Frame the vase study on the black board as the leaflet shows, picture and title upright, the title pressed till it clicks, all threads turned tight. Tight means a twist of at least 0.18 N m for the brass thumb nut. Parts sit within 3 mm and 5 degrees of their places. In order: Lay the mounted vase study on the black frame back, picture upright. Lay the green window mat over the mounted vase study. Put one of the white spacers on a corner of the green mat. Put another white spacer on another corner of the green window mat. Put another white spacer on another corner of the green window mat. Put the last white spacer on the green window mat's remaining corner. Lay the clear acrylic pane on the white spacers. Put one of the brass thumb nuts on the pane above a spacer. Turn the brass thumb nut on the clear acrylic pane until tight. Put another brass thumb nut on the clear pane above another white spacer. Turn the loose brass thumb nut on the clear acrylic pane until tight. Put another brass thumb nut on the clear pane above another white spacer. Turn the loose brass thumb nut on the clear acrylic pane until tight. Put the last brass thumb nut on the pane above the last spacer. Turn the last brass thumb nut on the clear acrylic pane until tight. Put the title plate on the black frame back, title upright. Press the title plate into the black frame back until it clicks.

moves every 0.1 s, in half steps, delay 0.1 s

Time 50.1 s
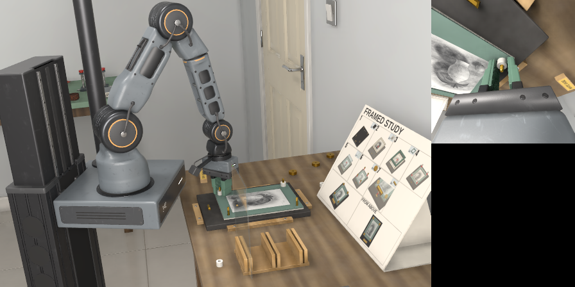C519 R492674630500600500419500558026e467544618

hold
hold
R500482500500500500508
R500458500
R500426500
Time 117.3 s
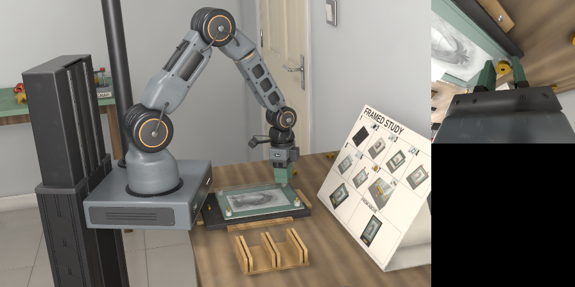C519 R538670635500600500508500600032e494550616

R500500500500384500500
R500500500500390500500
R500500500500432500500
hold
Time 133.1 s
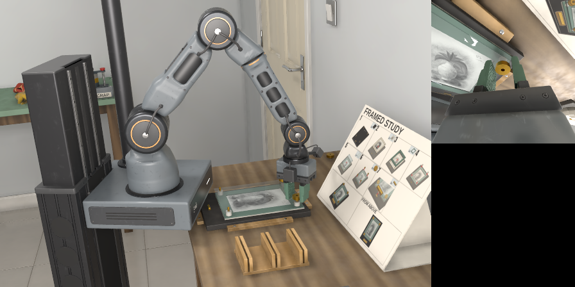C519 R544669601500600500596500473032e497549598

R498500501500390500500
R500500500500390500500
R500500500500388500500
R500500500500390500500
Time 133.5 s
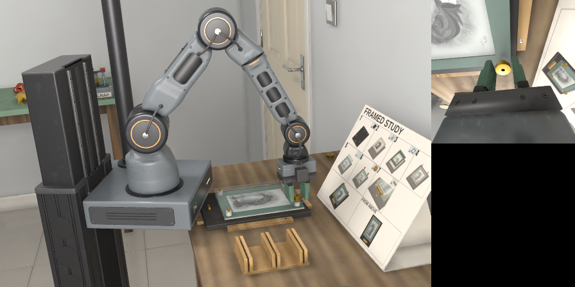C519 R544669601500600500589500545032e497549598

R500500500500390500500
R500500500500390500500
R500500500500390500500
R500500500500390500500
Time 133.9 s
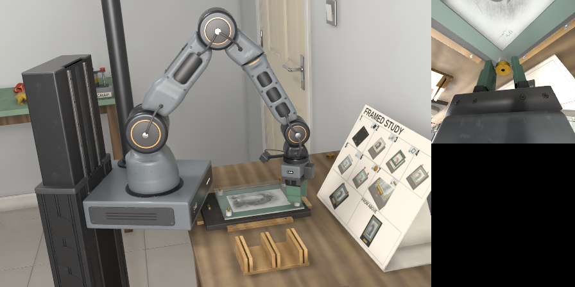C519 R544669601500600500525500597032e497549598

R500500500500390500500
R500500500500390500500
R500500500500388500500
R499500498500388500500
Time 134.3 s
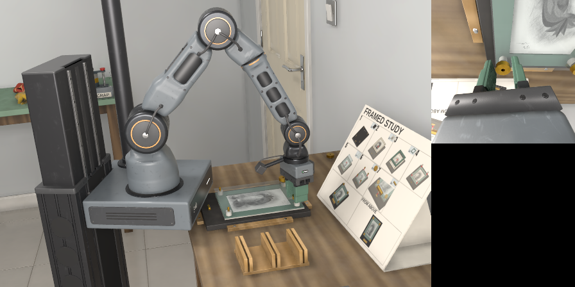C519 R544669601500600500445500583032e497549598

R499500498500388500500
R500500500500390500500
R500500500500390500500
R500500500500390500500
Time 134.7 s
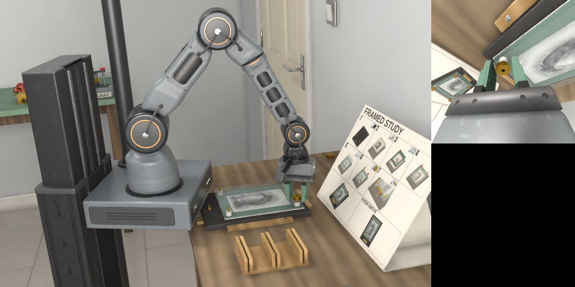C519 R544669601499600500401499513032e497549598

R500500500500390500500
R500500500500390500500
R500500500500390500500
R500500500500398500500
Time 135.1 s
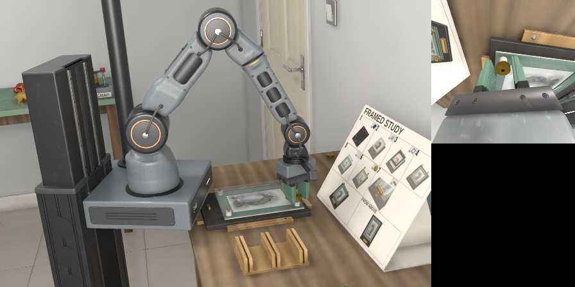C519 R544669601499600500431499428032e497549598

R500500500500436500500
R500500500500478500500
hold
hold
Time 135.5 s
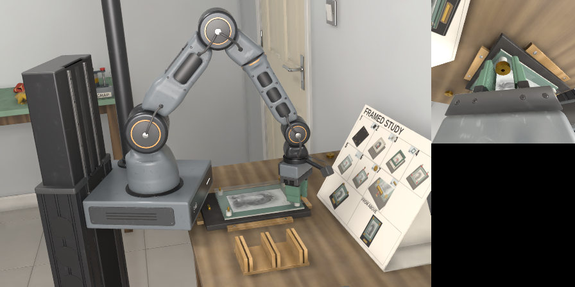C519 R544669601499600500446499416032e497549598

R500500500500500500468
hold
hold
hold
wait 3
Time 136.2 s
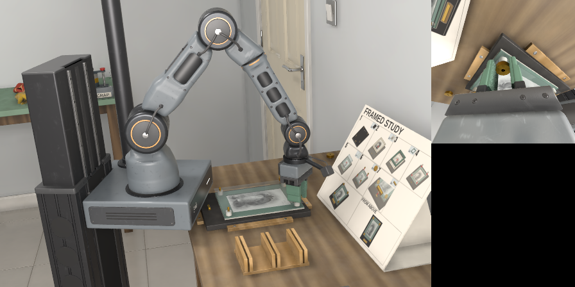C519 R544669601499600500446499416024e497549598

hold
R500498500500526500500
R500500500500570500500
R500500500500600500500
R500500500500610500500
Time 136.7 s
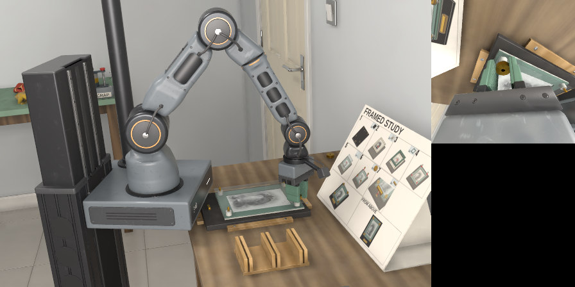C519 R544669601499600500420499440024e497549598

R500500500500610500500
R500500500500612500500
R500500500500610500500
R500500500500610500500
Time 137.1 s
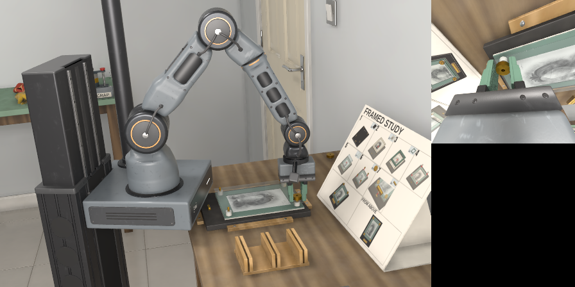C519 R544669601499600500402499520024e497549598

R500500500500612500500
R500500500500610500500
R500500500500610500500
R500500500500612500500
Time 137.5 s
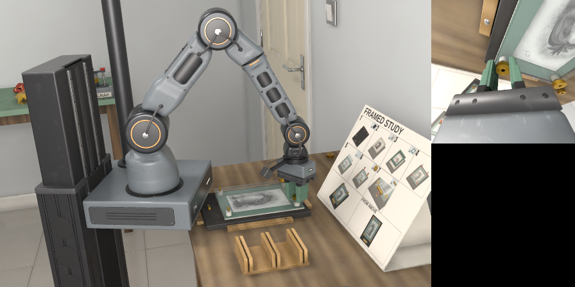C519 R544669601500600500450500586024e497549598

R500500500500612500500
R500500500500610500500
R500500500500610500500
R500500500500612500500
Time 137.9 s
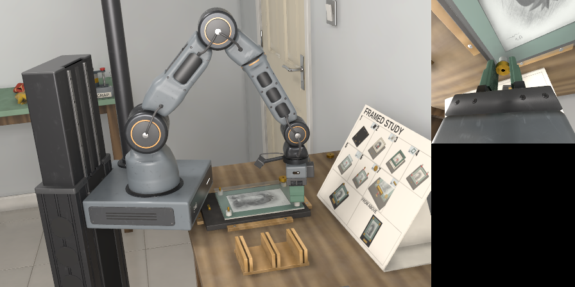C519 R544669601500600500541500591024e497549598

R500500500501612502500
R500500500501612502500
R500500500500610500500
R500500500500610500500
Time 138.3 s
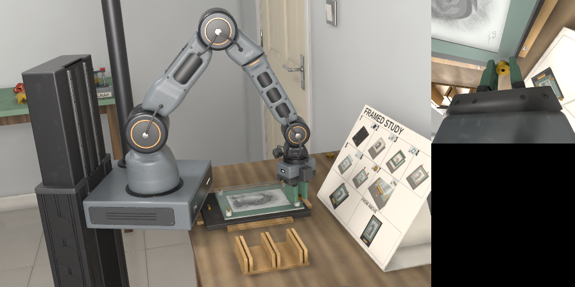C519 R544670601499600500596501529024e497549598

R500500500500610500500
R500500500500610500500
R500500500500610500500
R500500500500612500500
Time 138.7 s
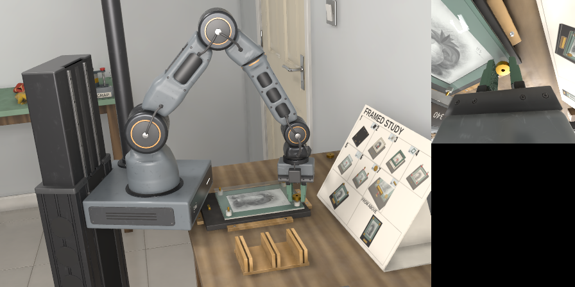C519 R544670601500600500591500458024e497549598

R500500500500612500500
R500500500500612500500
R500500500500584500500
R500500500500540500500
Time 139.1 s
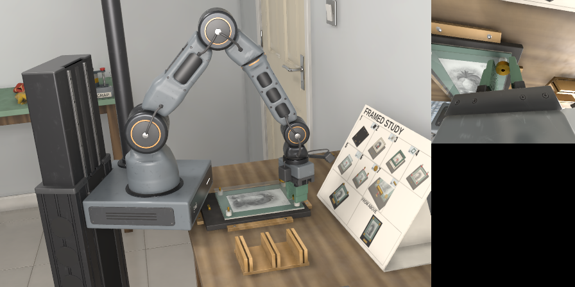C519 R544670601500600500530500405024e497549598

hold
hold
R500498500501500502510
R500498500501500502508
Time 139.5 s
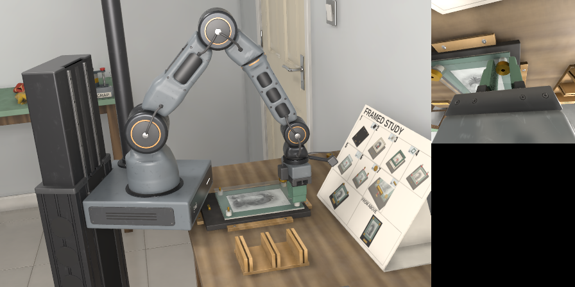C519 R544670601500600500521500402024e497549598

R500500500500500500500
hold
hold
hold
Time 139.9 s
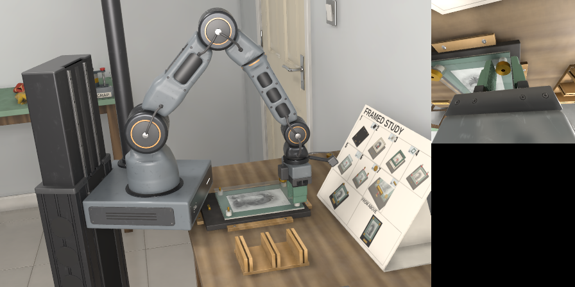C519 R544670601500600500521500402032e497549598

R500498500500492500500
R500498500500454500500
R500500500500412500500
R500500500500392500500
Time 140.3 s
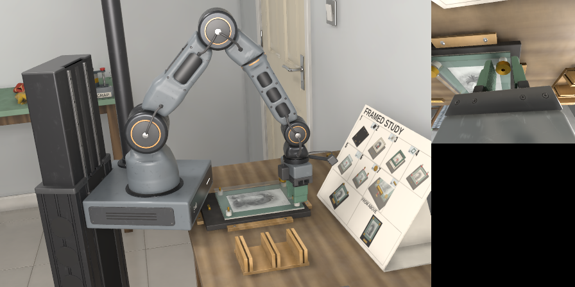C519 R544669601499600500553500415032e497549598

R500500500500390500500
R500500500500390500500
R499500498500390500500
R499500498500390500500
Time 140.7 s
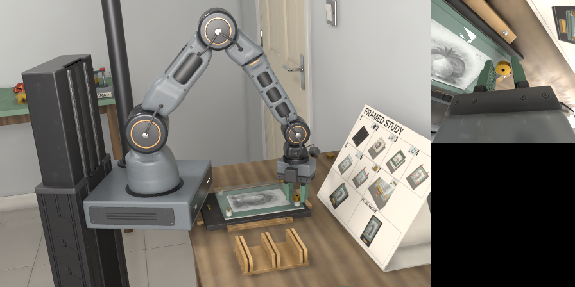C519 R544669601499600500599501483032e497549598

R500500500500390500500
R500500500500390500500
R500500500500388500500
R500500500500390500500
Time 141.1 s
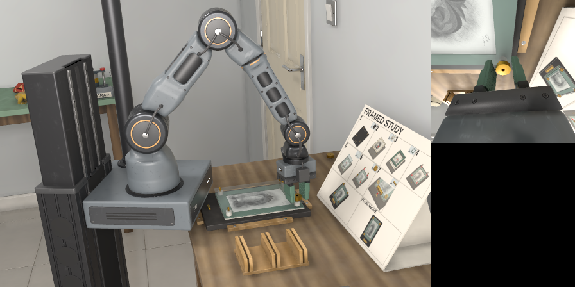C519 R544669601500600500578501563032e497549598

R500500500500390500500
R500500500501388502500
R500500500501390502500
R500500500500388500500
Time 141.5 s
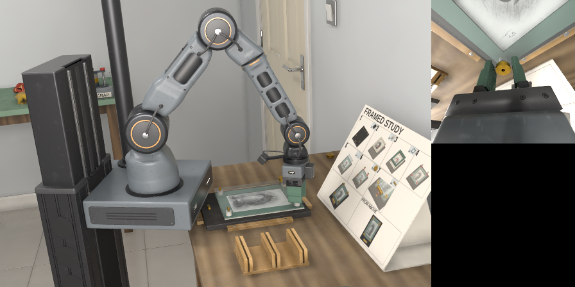C519 R544669601499600500515500599032e497549598

R500500500500388500500
R500500500500390500500
R500500500500390500500
R500500500500390500500
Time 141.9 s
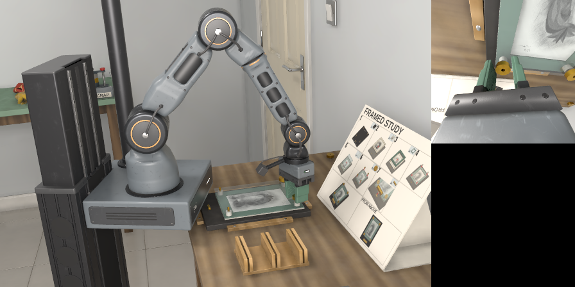C519 R544670601499600500436500577032e497549598

R500500500502390499500
R500500500502390499500
R500500500500390500500
R500500500500390500500
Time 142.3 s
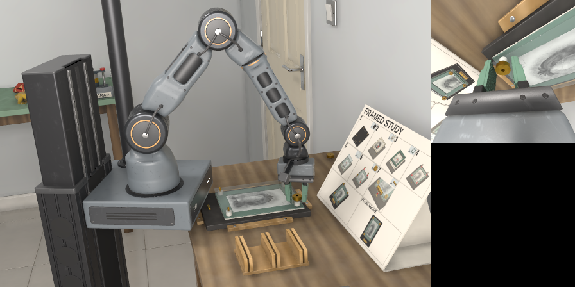C519 R544670601499600500400500493032e497549598

R500500500500388500500
R499500498500388500500
R500500500500396500500
R500500500500436500500
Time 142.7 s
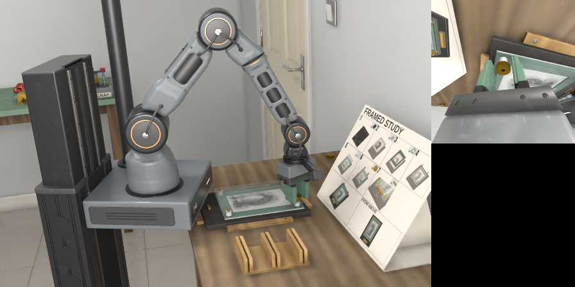C519 R544670601499600500431499428032e497549598

hold
hold
hold
R502500499500500500468
hold
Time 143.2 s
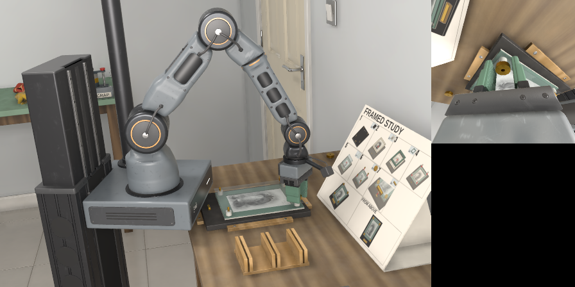C519 R544670601499600500445499416032e497549598

R500500500
hold
hold
hold
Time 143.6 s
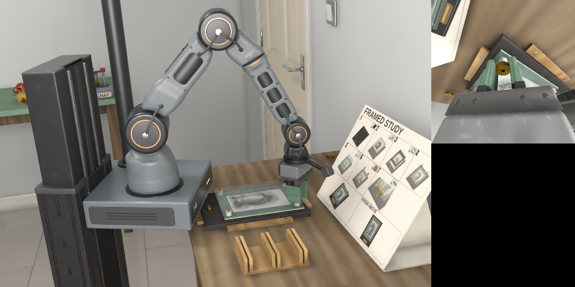C519 R544670601499600500445499416024e498549598

R500498500500526500500
R500500500500570500500
R500500500500600500500
R500500500500610500500
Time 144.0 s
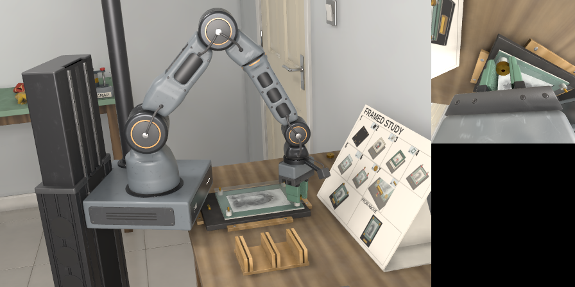C519 R544670601499600500420499440024e498549598

R500500500500612500500
R500500500500610500500
R500500500500610500500
R500500500500610500500
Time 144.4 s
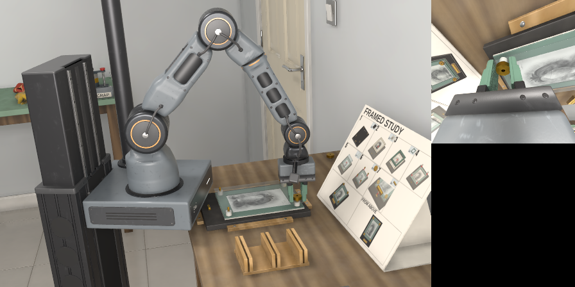C519 R544670601500600500405499530024e497549598

R500500500498610501500
R500500500498612501500
R500500500500612500500
R500500500500610500500
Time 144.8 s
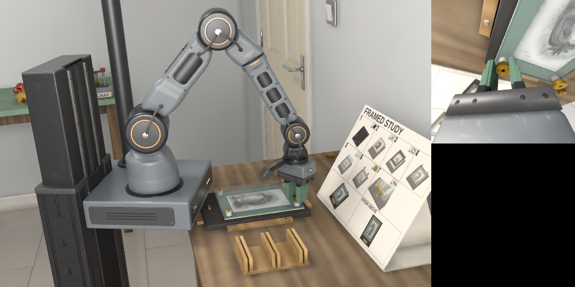C519 R544670601499600500450500587024e497549598

R502500499500610500500
R502500499500610500500
R502500499500610500500
R502500499500612500500
